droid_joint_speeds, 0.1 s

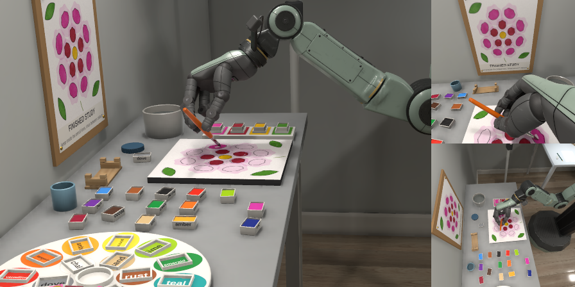R joints -7 22 106 15 -82 38, 705 179 89, 11 60 -79, 97 -24 -4, 6, tips 20 43 149, 31 66 150, 8 69 150, -14 52 68. Torso joints 532. Camera 356 1390 425, 25 -93 -29, -97 -24 -5

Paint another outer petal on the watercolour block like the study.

[-0.02, 0.07, -0.11, -0.01, 0.04, 0.00, 1.00, 0.000, 0.000, 0.000, 0.000, 0.000, 0.000, 0.000, 0.000, 0.000, 0.000, 0.000, 0.000, 0.000]
